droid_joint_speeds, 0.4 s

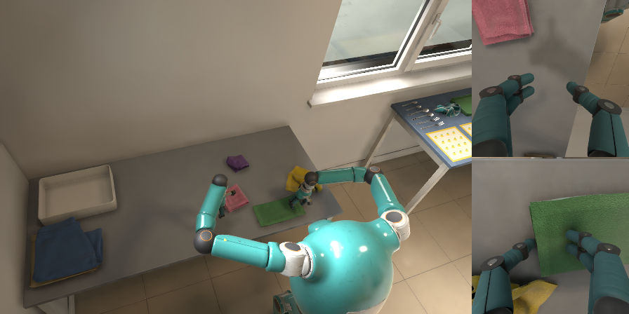R joints 75 42 -78 99 78 -73 -19, 423 -71 20, 0 10 -99, -3 99 10, 48, tips 0 -33 145, 12 32 147, -12 32 146. L joints 65 82 -57 100 -88 87 -146, 439 388 149, -1 1 -100, -100 -1 1, 51, tips 0 34 145, 12 -33 147, -12 -34 147. Torso joints 486. Base. Camera -375 673 1567, 60 -26 -76, -32 -94 7

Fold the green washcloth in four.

[-0.03, 0.00, 0.03, -0.01, 0.01, 0.07, -0.03, 0.73, 0.000, 0.008, 0.000, 0.000, -0.012, 0.000, 0.000, -0.012, 0.000, 0.00, 0.00, 0.00, 0.00, 0.00, 0.00, 0.00, 0.60, 0.000, 0.000, 0.000, 0.000, 0.000, 0.000, 0.000, 0.000, 0.000, 0.000, 0.000, 0.000, 0.000]
